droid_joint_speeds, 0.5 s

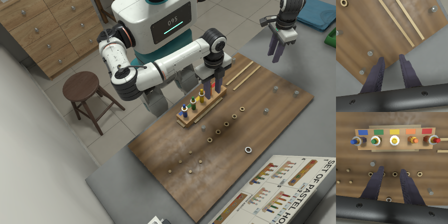R joints 104 19 -90 99 -79 94 86, 422 -39 197, 5 -3 -100, 10 99 -2, 39. L joints 98 59 -87 103 96 -98 -72, 453 300 174, 0 0 -100, -90 45 0, 36. Torso joints 338. Base. Camera 809 -448 970, -48 24 -84, 62 77 -14

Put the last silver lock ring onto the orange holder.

[-0.19, -0.13, -0.10, -0.44, -0.34, -0.10, -2.20, 0.69, 0.00, 0.00, 0.00, 0.00, 0.00, 0.00, 0.00, 0.72, 0.000, 0.000, 0.000, 0.000]
